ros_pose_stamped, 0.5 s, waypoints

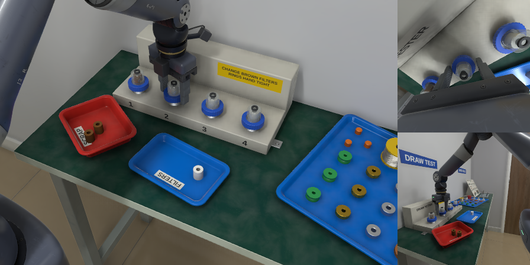R 619 9 60, 1 0 -100, -20 -98 0, 59. Base. Camera -19 -460 722, 60 37 -71, 53 -85 0
pose: {position: {x: 0.6190, y: 0.0088, z: 0.0603}, orientation: {x: -0.995, y: 0.101, z: -0.004, w: 0.001}}
gripper: {position: 0.0594}
base: {forward: 0.0000, left: 0.0000, turn_left: 0.000}

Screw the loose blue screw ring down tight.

pose: {position: {x: 0.6186, y: 0.0089, z: 0.0604}, orientation: {x: -0.994, y: 0.105, z: -0.004, w: 0.000}}
gripper: {position: 0.0454}
base: {forward: 0.0001, left: -0.0001, turn_left: 0.000}
